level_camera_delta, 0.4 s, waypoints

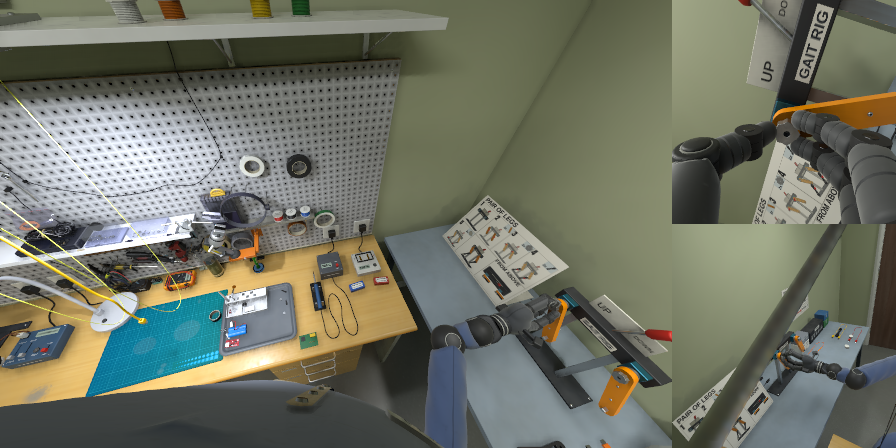R 662 681 289, 96 -2 27, 8 98 -20, 14, tips 0 -19 175, 15 17 176, -15 18 177. Base. Camera 959, 0 73 69, 100 0 0

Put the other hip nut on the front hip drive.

R498500501486511506508t500495500i500504500m500505500 B500500500
